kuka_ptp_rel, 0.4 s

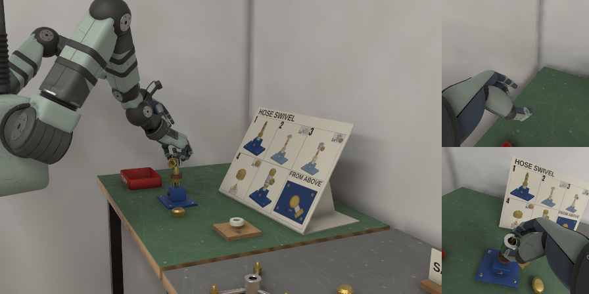R joints 152 6 31 129 33 19 60, 505 -95 140, 30 43 -85, 82 -57 0, 26, tips 12 20 105, 20 57 105, 6 59 105, -8 34 52. L joints 139 14 28 91 32 5 43, 669 165 193, 44 -44 -79, -70 -71 0, 35, tips 13 -7 105, 13 -71 105, 5 -37 63, -9 -34 55. Torso joints 696. Base. Camera -289 -1190 442, 65 73 -20, 75 -66 1

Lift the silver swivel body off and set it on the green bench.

R: PTP_REL {A1 5.43, A2 5.47, A3 -1.94, A4 -0.52, A5 -1.28, A6 -5.52, A7 -6.36}
R: GRIP(11.2)
R: SET_ring({ring_x 0.0, ring_y 0.5, ring_z -1.5})
L: PTP_REL {A1 2.71, A2 -0.48, A3 2.57, A4 9.90, A5 -3.50, A6 4.08, A7 -2.28}
L: GRIP(34.3)
